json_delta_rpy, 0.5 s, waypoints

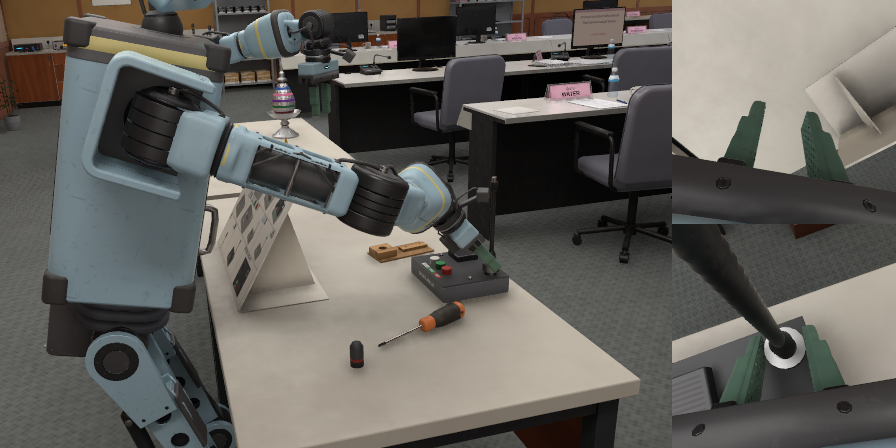R 656 -82 67, 66 -10 -74, -13 -99 1, 34. L 422 401 332, 1 0 -100, -76 -65 -1, 34. Base. Camera 28 -1245 608, 23 92 -33, 96 -26 -4

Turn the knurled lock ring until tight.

{"right": {"position": {"x": 0.5, "y": 2.1, "z": 0.0}, "rotation": {"roll": 0.7, "pitch": 0.0, "yaw": -34.7}, "grip": 0.00}, "left": {"position": {"x": 0.3, "y": 0.6, "z": -0.5}}, "base": {"forward": -0.1, "left": 0.2, "turn_left": 0.0}}
